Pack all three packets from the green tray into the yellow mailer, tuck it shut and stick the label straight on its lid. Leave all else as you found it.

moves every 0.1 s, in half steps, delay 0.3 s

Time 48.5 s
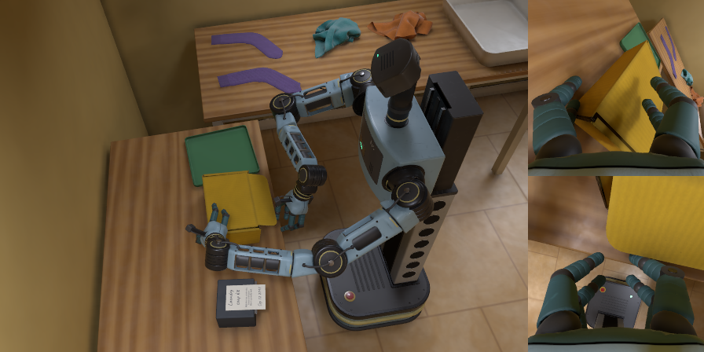C552 R498826459461591484460499592032t519477631i519526632m481523631r481477631e502778542 L440810450479553582552435555091t518554631i519446631m481438629r481551632e529785404

R461444494i500496500 Lm500521503
R459446494 L505498503m500518502
R459448494i500496499
R459452494i500496499 Lr500498500
R459458496i500496499 Lm500509500
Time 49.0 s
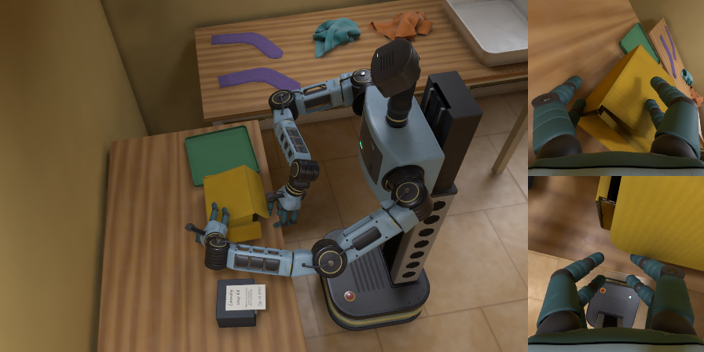C552 R493818458461591484460500592033t519477631i519526632m481523631r481477631e501774542 L440810451479553582552435555091t518554631i519446631m481448631r481554631e529785404

R461470496i500497499 L505500503m500506500
R463480497 L505506503m500502500r500498500
R473492498 L505514503m500497500
R484500500 L505522503m500490499r500494501
R496506501i500501500 L505528503m500488499r500492502
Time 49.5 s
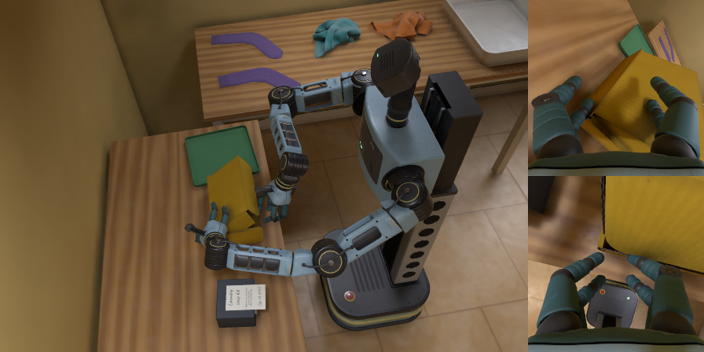C552 R485809457462591483460500592029t519477631i519522631m481523631r481477631e501769542 L440809450479552583550433555091t518554631i519446631m481459632r481555631e529785404

R505508503i500502500 L505530503r500489503
R517504506e501510506 L505530503m500494499r500486504
R527498508i500503500e501510506 L503528504r500483504
R544488512500498500500i500504500e501506504 L501526504r500483504
R555478514500494500500i500504501 L500526502r500483504
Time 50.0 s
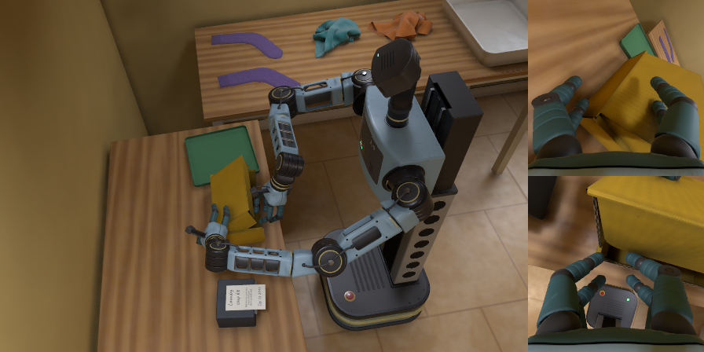C552 R483809456462591483459500591027t519477631i519520630m481523631r481477631e501769541 L441812450480552583549432554091t518554631i519446631m481449632r481563628e529786405

R557466516500486500500 L500526502r500482503
R553460516498476500500i500501501 L502526502r500483503
R543462516500474500500i500499500 L502524502r500483502
R530468514500476500500i500499500 L500520500
Lr500484501
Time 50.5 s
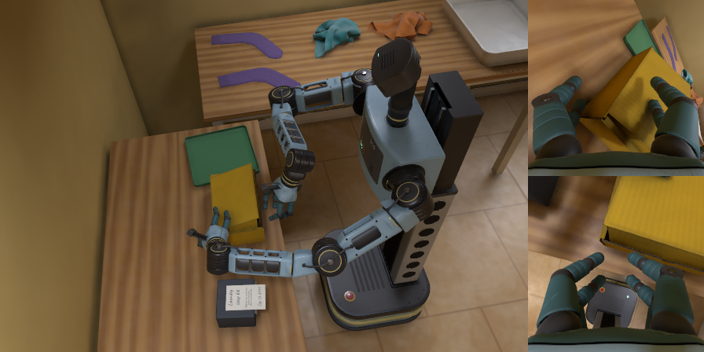C552 R493806458462591481455500589031t519477631i519524631m481523631r481477631e501769543 L441817451480552583550433555091t518554631i519446631m481447631r481557631e529787406

Lr500484501
R502498502 Lr500484501
hold
hold
hold
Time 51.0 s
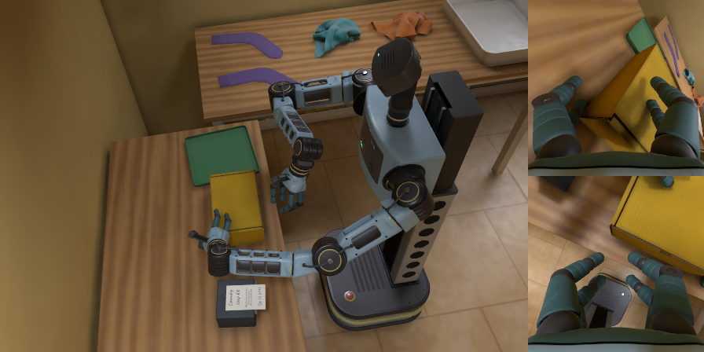C552 R497801460464590477444500583030t519477631i519523631m481523631r481477631e500767546 L441819451480552583551433555091t518554631i519446631m481447631r481554631e529788406

hold
R498500500 Lr500484502
hold
R498500500
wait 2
Lr500483501
hold
R499498504t500505500i500495500m500495500r500505500 L499500494t500489500i500511500m500512500r500495501
R497496509 L500490484r500499500
R487490524t500505500i500495500r500505500 L499474468t500489500i500511500m500512500r500500501
R473480550t500505500i500495500m500495500r500505500 L503450449502498500500t500489500i500510500m500512500r500499500
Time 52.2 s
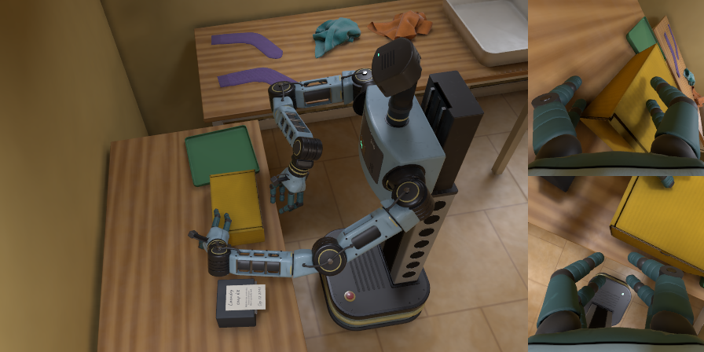C552 R497801460465591477444500583030t519477631i519523631m481523631r481477631e500767546 L441819451480552583550433555091t518553631i519446631m481447631r481554631e529788406

R455468581t500503500i500497500m500498500r500503500 L519430437507494495500t500489500i500511500m500512500r500501500
R439458608t500504498i500494498m500495498r500506498 L540416429516488487500t500489500i500511500m500512500
R423456623t500502500i500497500m500498500r500503500 L570418427527480480500t500490500i500511500m500506500
R409460625502504502500t500503499i500495499m500496499r500505499 L596428423536472472500t500495500i500505500m500505500
R395468621504508501500t500505499i500492498m500492498r500508498 L620448420542470468500t500496500i500505500m500504500e629552404
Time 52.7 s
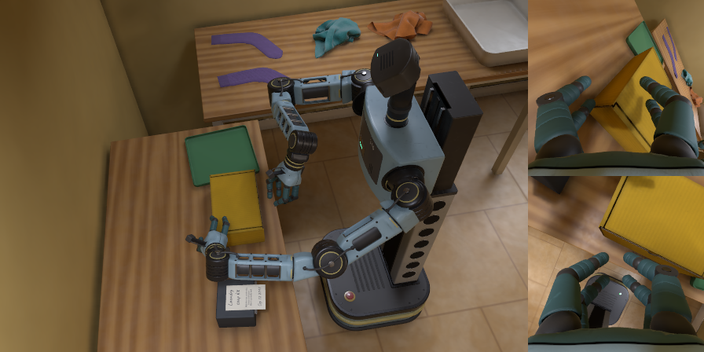C552 R492798469465591476444500583016t519484631i519517631m481516631r481483631e501766558 L442811442478551583548431555056t518535632i519462632m481465631r481554631e531786399

R384476614507510503500t500499500i500501500m500501500r500499500 L633472416544472467500t500497499i500504499m500505499r500495500
R378482607509512505500t500499501i500502501m500501501r500498501 L641492414542474470500t500493498i500510498m500509498r500489501
R379488601509514505500 L645506412540474470500t500499500i500502500m500501500r500490500
R394490587507512505500t500499501 L644514410538476470500t500501500r500489500
R419494569505510503500 L644516410538476470500r500490500
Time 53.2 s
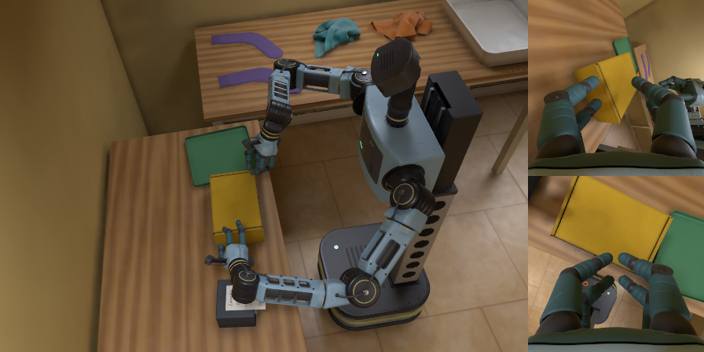C552 R471791493463591479447498585007t519488630i519511630m481511629r481489630e506764577 L462800425469534589523412542039t518527631i519471631m481472631r481553631e558794380

R448496544505506503500 L631522414536478472500r500489499e646466472
R473498524 L609532417533478475500i500499500r500489500
L577546422531480477500r500488500
L542560427527482480500t500497500i500505499m500505499r500498500
L515564439524486482500t500501500i500500499m500499500r500494500
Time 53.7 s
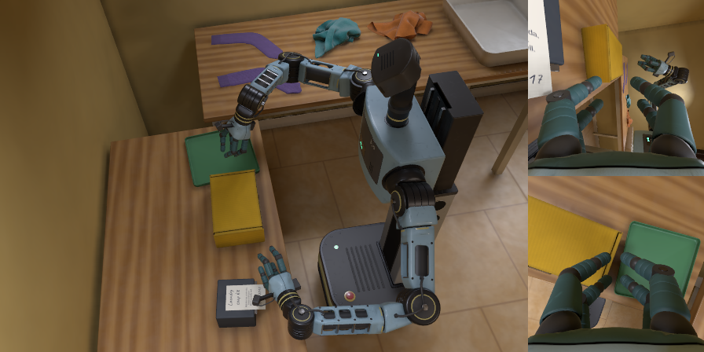C552 R453789508460591485453494588011t519486631i519514631m481514631r481486631e508763581 L490803406458518589498402519037t518527631i519473631m481473631r481537631e591790370

L499556454516490487500t500501500m500499500
L496538470511492492500i500498500
L498520486m500499500
L501508496502498498500
hold
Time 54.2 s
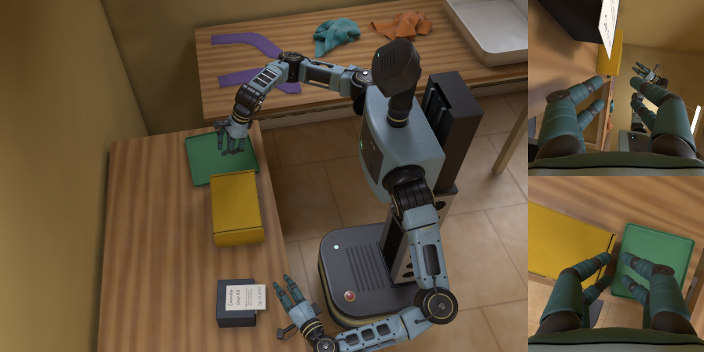C552 R452789509460591486453493588011t519486631i519514631m481514631r481486631e508763581 L496813394450509586485401502036t518527631i519474631m481474631r481529631e595793372

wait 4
R503498504
hold
hold
L496498503t500495500i500504500m500505500r500494500
L488498502
L476498502i500505500
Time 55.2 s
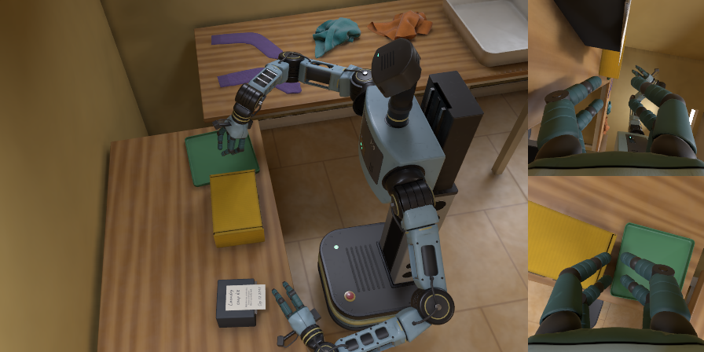C552 R452789509460591486453493588011t519486631i519514631m481514631r481486631e508763581 L496816391449508585483402499038t518527631i519473631m481473631r481527631e594794373

R502500502 L466498501t500495500i500504500m500505500r500494500
L460498500t500496500i500504500m500505500r500494500
L460498500t500496500i500504500r500494500
L468498501t500496500i500504500m500505500r500494500
L480500501t500496500i500504500m500505500r500494500
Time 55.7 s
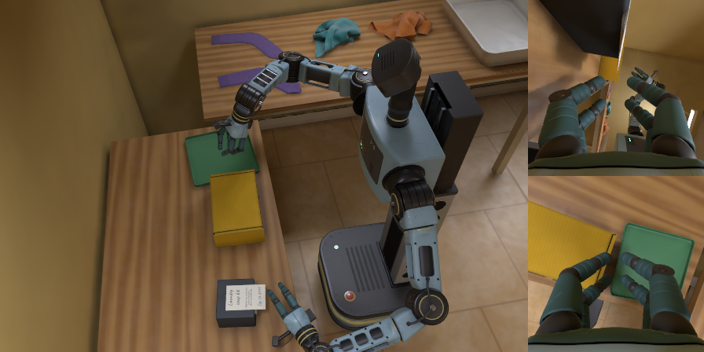C552 R452789509460591486453493588011t519486631i519514631m481514631r481486631e508763581 L491816391449508586483402499025t518520631i519479631m481480631r481519631e588796373

L490498501t500496500i500504500r500494500
Lt500496500i500499500m500505500r500494499
Lt500496500m500505500r500494499
Lt500496500r500495500
Lt500496500m500505500r500495500
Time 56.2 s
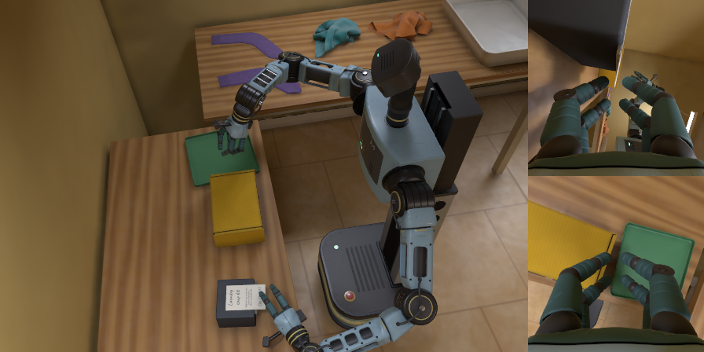C552 R452789509460591486453493588011t519486631i519514631m481514631r481486631e508763581 L486816391449508585483402499015t518515631i519483631m481485631r481512631e584797374

Lt500496500m500505500
L504494501t500496500
L505486503500500498500t500495500m500505500
L509470503499500494500t500495500
L512452502501500490500t500498499i500505499m500505498r500494498
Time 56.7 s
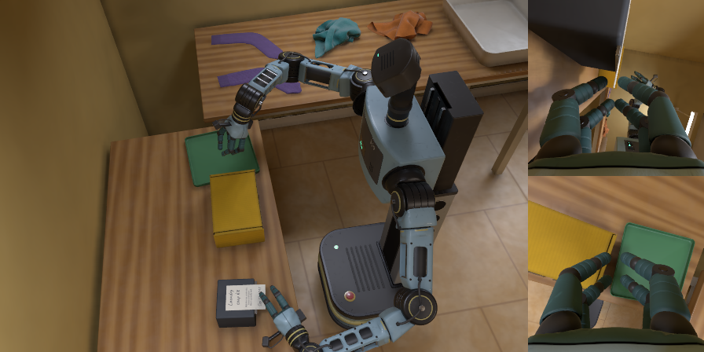C552 R452789509460591486453493588011t519486631i519514631m481514631r481486631e508763581 L486815391449508585483402499011t518509631i519481631m481491631r481506631e584797374

L517430504500500484500t500497498i500508498m500508496r500491496
L518412510501500480500i500508498m500508496
L513412532501498478500t500498499
L503422562501498480500m500508497
L490448598502498484500r500493497
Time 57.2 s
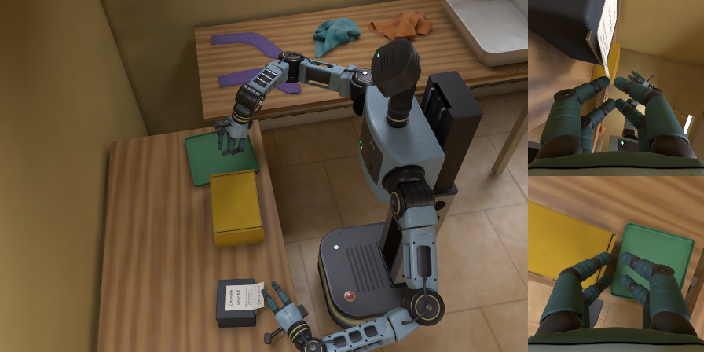C552 R452789509460591486453493588011t519486631i519514631m481514631r481486631e508763581 L488805391449513585475403499001t518504629i519487630m481493631r481505631e588790370

L480470624501496490500m500507497
L474486641501496494500
L469490648501494496500
L470492652501494496500
L468494652502494498500m500506497r500494497
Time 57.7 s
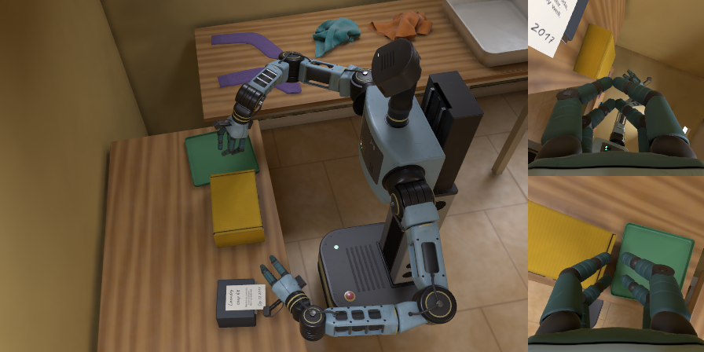C552 R452789509460591486453493588011t519486631i519514631m481514631r481486631e508763581 L486795410449519584464407498000t518503629i519488629m481493631r481505631e590783367

L468494654502494498500
L466494655500494498500
L466492655500494498500
L468492654499494496500
L470492650499494496500m500505497r500495497
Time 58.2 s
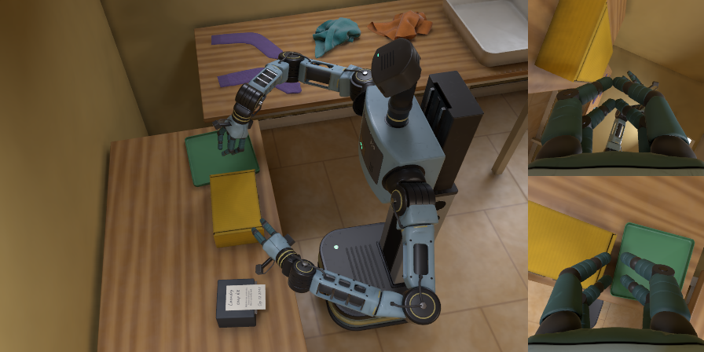C552 R452789509460591486453493588011t519486631i519514631m481514631r481486631e508763581 L478794441446520582461408496000t518503629i519488629m481493631r481505631e580788370

L472492642
L479492616500496500500
L484494585
L491496550500498500500
hold
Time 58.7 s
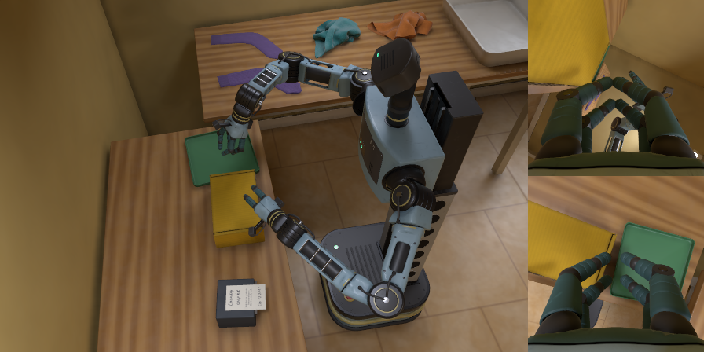C552 R452789509460591486453493588011t519486631i519514631m481514631r481486631e508763581 L472794468444521580458409495000t518503629i519488629m481493631r481505631e564790374

hold
Lm500505498r500496498
hold
Lm500504498
L505500491t500501500m500502498r500498498
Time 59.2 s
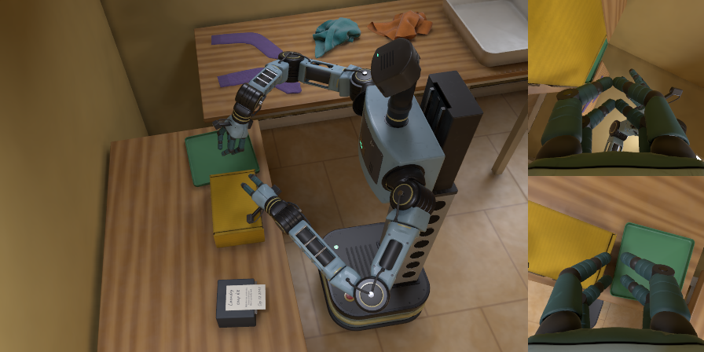C552 R452789509460591486453493588011t519486631i519514631m481514631r481486631e508763581 L471793477443521580458409494000t518503629i519488629m481493630r481506630e556792379

L510500474498500502500t500508502i500497501m500494500r500507500
L520500444499502504500t500515502i500492502m500485501r500516501
L531502408499504508500t500516501i500491502m500483501r500519501
L540504377499504510500m500487501r500514501
L547504355500506514500t500506500m500494500r500507500
L552504347498506514500m500499500r500501500
L554506344498508516500
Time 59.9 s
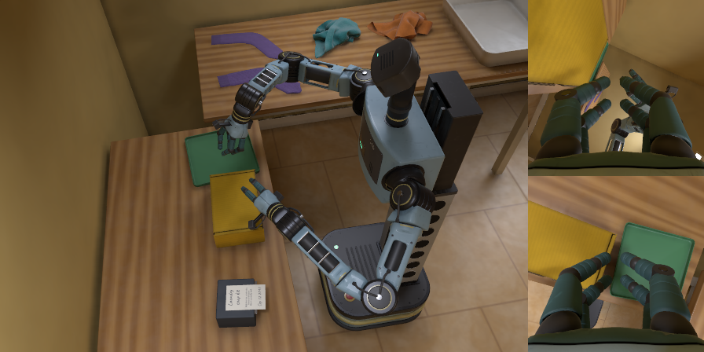C552 R452789509460591486453493588011t519486631i519514631m481514631r481486631e508763581 L473793469444521580460409495016t518515631i519483631m481482631r481517631e562789375

L556512344498508516500m500501500e601478487
L556520346500508516500r500499500e589486497
L558530348500506514500m500501500r500499500e578502507
L558536348500506514500m500501500e563514513
L557544352500506512500r500499500e545524516
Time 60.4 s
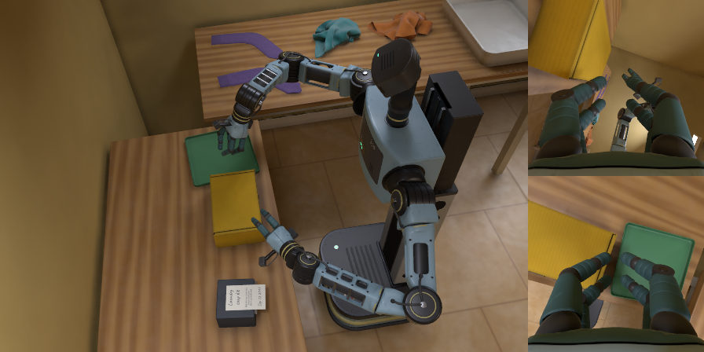C552 R452789509460591486453493588011t519486631i519514631m481514631r481486631e508763581 L484796435445516582469405498025t518521631i519480631m481477631r481523631e589783368

L552550359500506512500m500501500r500499500e524526515
L539558379499504510500m500501500r500499500
L524566403499504510500
L510564432
L503554455
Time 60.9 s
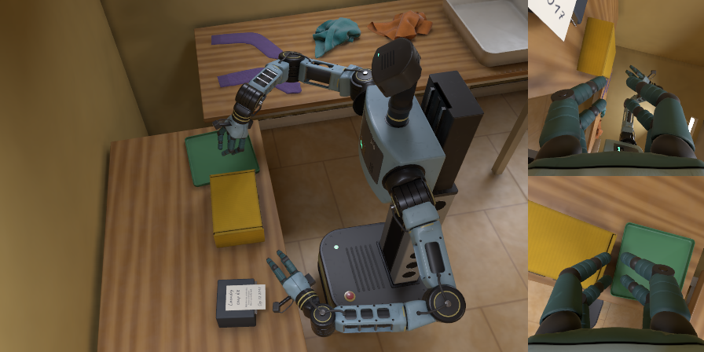C552 R452789509460591486453493588011t519486631i519514631m481514631r481486631e508763581 L494803407447511584477403499025t518521631i519480631m481478631r481522631e598786370

L500538476500502502500
hold
hold
hold
hold
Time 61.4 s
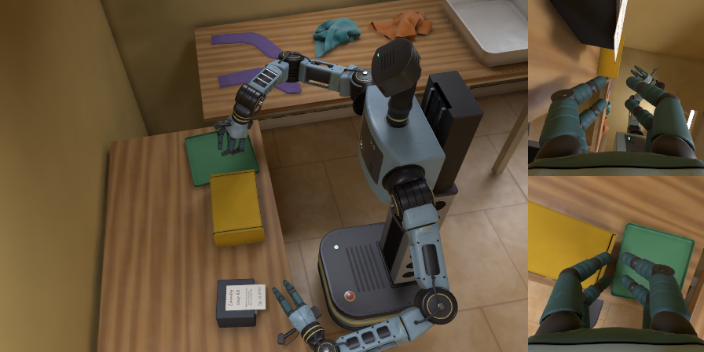C552 R452789509460591486453493588011t519486631i519514631m481514631r481486631e508763581 L496815392448508585482402499025t518521631i519480631m481479631r481521631e594792372

L492500501t500495500i500505500m500505500r500495500
L480500501
L466500501t500495500i500505500m500505500r500495500
L456498501t500495500i500505500m500505500r500495500
L454498501t500495500i500505500m500505500r500495500
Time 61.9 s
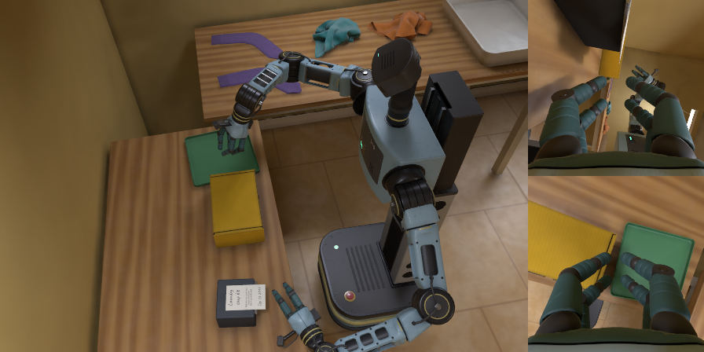C552 R452789509460591486453493588011t519486631i519514631m481514631r481486631e508763581 L495816391449508585482402499019t518518631i519482631m481482631r481519631e592793372

L460498500t500495500i500505500m500505500r500495500
L474498500t500495500i500505500m500505500r500495500
Lt500495500i500505500m500505500r500495500
L496498503t500495500i500505500m500505500r500495500
Lt500495500i500505500m500505500r500495500
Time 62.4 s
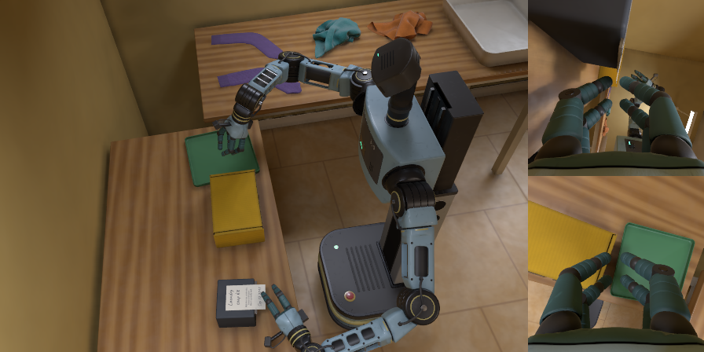C552 R452789509460591486453493588011t519486631i519514631m481514631r481486631e508763581 L487816391449508586482402499007t518512631i519488631m481487631r481513631e585796373

Lt500496500i500504500m500505500r500495500
Lt500497498i500504498m500504498r500496498
Lt500494496i500509495m500508495r500492495
Lm500508495r500492495
Lt500493497i500510496m500509496r500491496
hold
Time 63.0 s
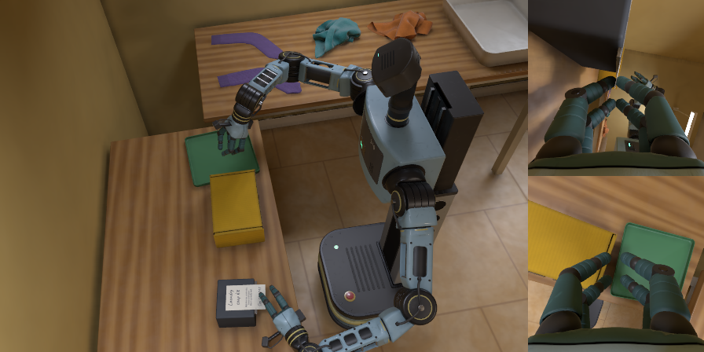C552 R452789509460591486453493588011t519486631i519514631m481514631r481486631e508763581 L486816391449508585483402499000t518507632i519493632m481493632r481507632e583796374

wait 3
L504490501
L506480501500500498500
L510464501499500494500
L514446502499500490500
L519428503500500484500
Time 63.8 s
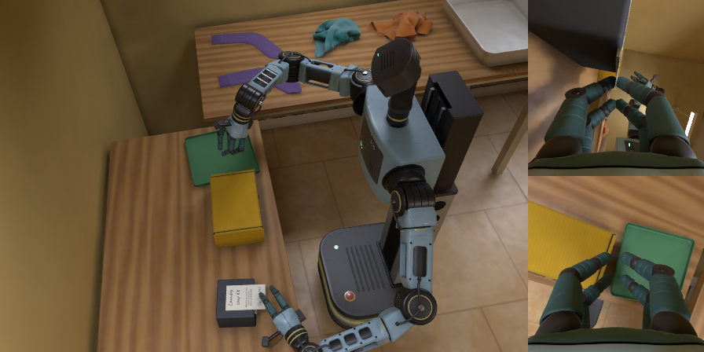C552 R452789509460591486453493588011t519486631i519514631m481514631r481486631e508763581 L485815391449509585482402499000t518506631i519494631m481494630r481506630e584796373

L520416509501500480500
L513418530501500478500
L505426558501498480500
L492448594502498486500e512456486
L482468622501496490500
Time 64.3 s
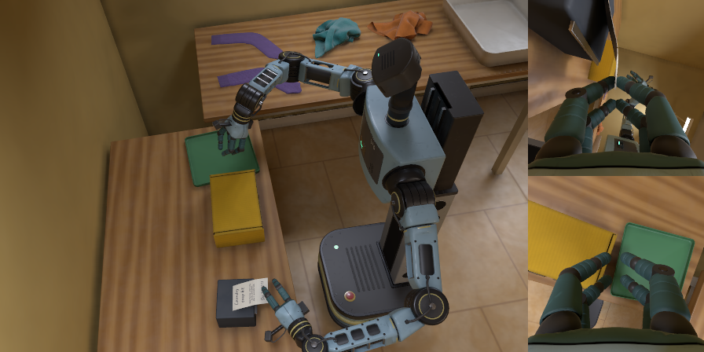C552 R452789509460591486453493588011t519486631i519514631m481514631r481486631e508763581 L488803391449514585473404499000t518506631i519494631m481494630r481506630e588788370

L474484641501496494500
L470490650501494496500
L468494652501494496500
L468494654502494498500
L468492654500494498500
